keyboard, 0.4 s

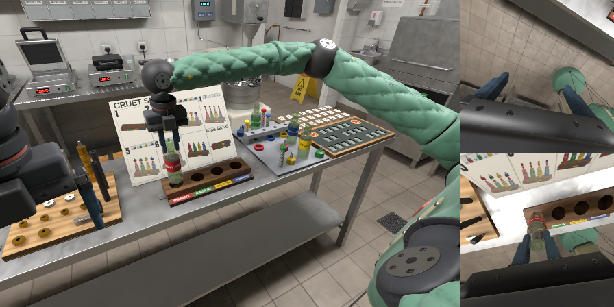R -181 371 608, 0 100 0, 89 0 46, 27. L -235 259 191, 0 100 0, 77 0 64, 110. Base. Camera 1402, 0 54 84, 100 0 0

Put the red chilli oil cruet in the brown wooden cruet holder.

R> d1 f18 x27
